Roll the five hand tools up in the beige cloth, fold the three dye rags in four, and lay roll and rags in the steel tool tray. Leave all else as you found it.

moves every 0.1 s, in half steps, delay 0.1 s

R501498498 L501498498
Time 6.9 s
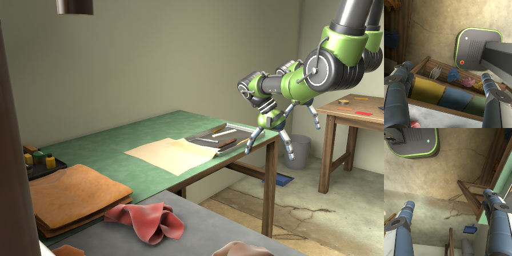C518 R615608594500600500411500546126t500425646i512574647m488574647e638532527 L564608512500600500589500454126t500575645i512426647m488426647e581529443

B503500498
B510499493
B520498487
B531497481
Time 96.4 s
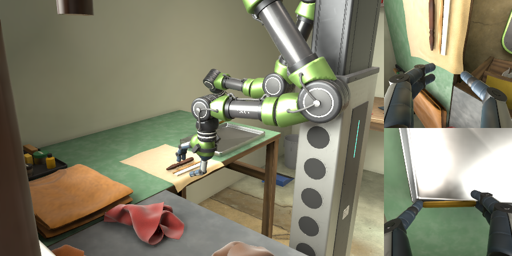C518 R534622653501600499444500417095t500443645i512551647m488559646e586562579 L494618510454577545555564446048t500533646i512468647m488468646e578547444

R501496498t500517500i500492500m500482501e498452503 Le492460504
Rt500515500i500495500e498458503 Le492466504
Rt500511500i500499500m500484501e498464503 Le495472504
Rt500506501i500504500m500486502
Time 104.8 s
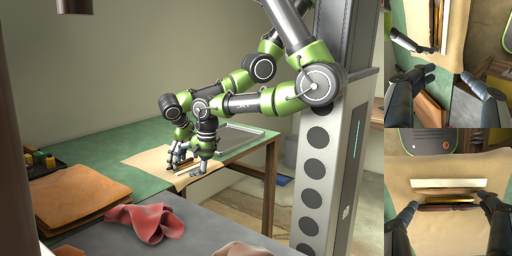C518 R491628545500600500435500424116t500432645i512564647m488569647e558541548 L494618509454577545555564446048t500533646i512468647m488468646e576537446

hold
R502484504501498498500
R504468508501494498500
R506456512501492498500
R508456513500492500500
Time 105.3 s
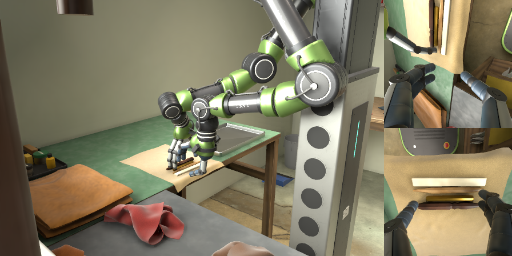C518 R491626545500600500436500423116t500433645i512566647m488567647e559542548 L494618509454577545555564446048t500533646i512468647m488468646e576537446

R508468510500494500500
hold
hold
hold
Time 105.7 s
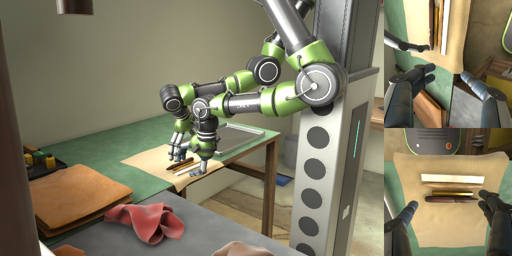C518 R492620547500600500439500421116t500433645i512566647m488567647e563544549 L494618510454577545555564446048t500533646i512468647m488468646e576537446

hold
Ri500501500
Rt500498500i500503500m500502500
Rt500495500i500506500m500505500
Rt500493500i500507500m500506500
Rm500505500
hold
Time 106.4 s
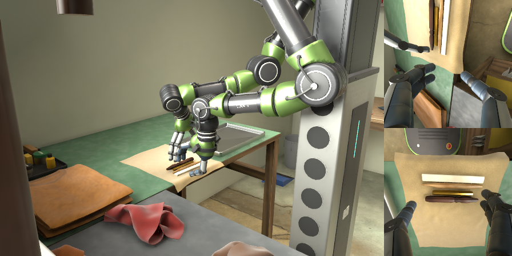C518 R492620547500600500439501421126t500428645i512572647m488572647e563544549 L494618510454577545555564446048t500533646i512468647m488468646e576537446

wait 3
R505498506t500509500i500492500m500491500
R507498515500498500500t500513500i500488500m500488500
R513500531t500512500i500489500m500489500
R515500545500496500500t500511499i500489499m500490499
